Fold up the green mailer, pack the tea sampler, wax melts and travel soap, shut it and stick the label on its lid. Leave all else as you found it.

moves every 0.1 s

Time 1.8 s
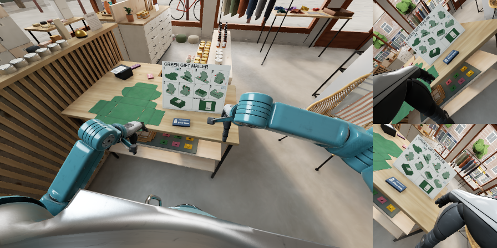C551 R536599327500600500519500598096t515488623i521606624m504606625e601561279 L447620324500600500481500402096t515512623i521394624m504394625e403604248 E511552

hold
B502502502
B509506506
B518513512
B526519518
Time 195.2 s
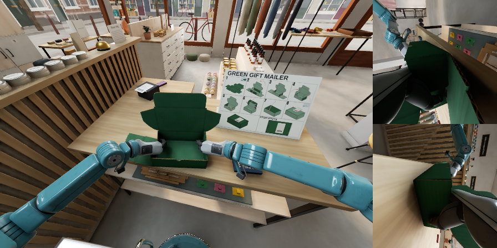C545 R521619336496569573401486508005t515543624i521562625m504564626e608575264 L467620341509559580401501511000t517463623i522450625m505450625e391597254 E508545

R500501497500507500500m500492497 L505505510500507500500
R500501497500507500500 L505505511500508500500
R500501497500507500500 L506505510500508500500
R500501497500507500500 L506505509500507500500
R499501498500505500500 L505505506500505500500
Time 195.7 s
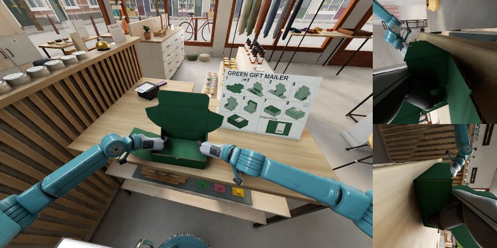C545 R522619335505569572403486520005t515543624i521561625m504564625e606582261 L470620346519559579403501523000t517463623i522450625m505450625e389593263 E508545

R499501499500503500500 L503505504500503501500
L501505502500502501500
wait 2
Rt502513495i500493498m500494498
Rt501504498i500498499m500498499 L501505501
Rt500499500i500501500m500501500
Rt500499500i500501500m500502500
Rt500499500i500502500m500502500
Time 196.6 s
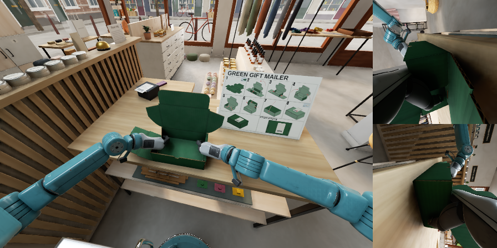C545 R522619334506569572403486521008t514540624i521562625m504565626e605583260 L470620346520559578403501524000t517463623i522450625m505451624e390592264 E508545

Rt500498500i500503500m500503500
Rt501493500i500506500m500505500
Rt501482500i500511500m500510500
Rt501479500i500513500m500512500 Lt502486495i497514493
Rt500485500i500509500m500508500
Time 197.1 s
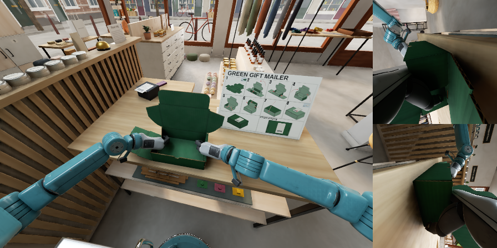C545 R522619334506569572403486521028t515529624i521571625m504573626e605583260 L470620346520559578403501524000t517463623i522450625m505451624e390592264 E508545

Rt500493500i500503500m500502500
Ri500498500m500498500
Rm500497500
hold
R500498500499500500500
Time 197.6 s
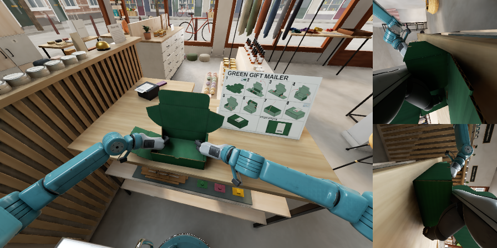C545 R522619334506569572403486521042t515518624i521575625m504576626e605583260 L470620346520559578403500525000t516463623i517449625m505451624e390592264 E508545

R500490498498498501500
R499481495496497501500
R498475489492497502500 Lt503487496i502515493
R497473485488498502500e509472513
R492474487485499502500
